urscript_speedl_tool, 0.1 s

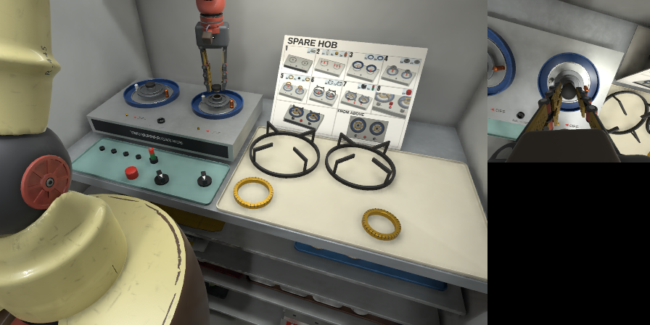R -94 415 866, -1 100 0, 100 1 -5, 32. Base. Camera 1381, -1 66 75, 100 1 0

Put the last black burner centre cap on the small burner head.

speedl(in_tool([0.006, 0.001, 0.042, 0.00, 0.00, 0.00]), a=5)
rq_move(203)
set_base([0.000, 0.000, 0.00])
